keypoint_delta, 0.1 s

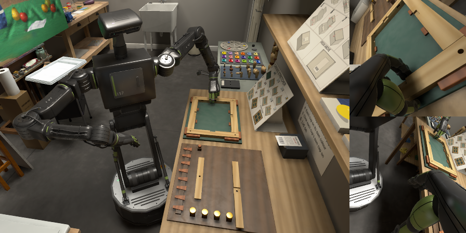R -257 770 734, 1 100 0, 51 0 86, 96, tips 15 -12 123, 21 106 124, 4 106 125, -13 107 122, -28 104 102. L 240 897 1344, 11 99 -2, 13 1 99, 49, tips 15 -15 125, 23 -79 126, 6 -79 126, -10 -42 61, -22 -39 55. Base. Camera 926, -2 61 79, 100 3 0

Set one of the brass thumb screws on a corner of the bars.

R500500500t500500500r500500500 L500499500499500496500500505t500500500i500501500m500500500r500502505l500499503 B500500500
